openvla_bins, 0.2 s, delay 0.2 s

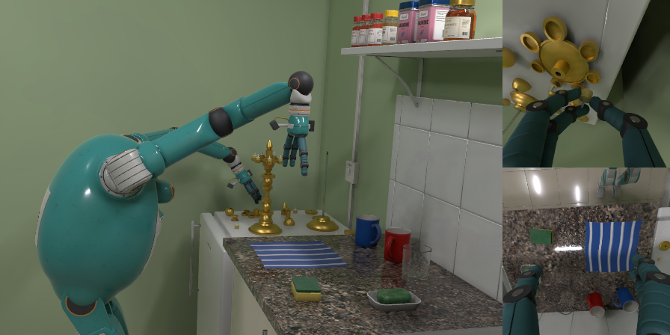R 129 -4 1662, -4 99 17, -23 -17 96, 126, tips 0 -75 146, 12 74 147, -12 74 147. L 26 142 2597, 53 84 10, -23 3 97, 4, tips 0 13 145, 12 -15 147, -12 -2 144. Base. Camera 633, 4 -99 -17

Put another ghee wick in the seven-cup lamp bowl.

128 128 128 128 128 128 255 128 128 128 128 128 128 128 128 128 126 138 130 128 128 128 0 128 128 128 128 128 128 128 128 128 128 128 128
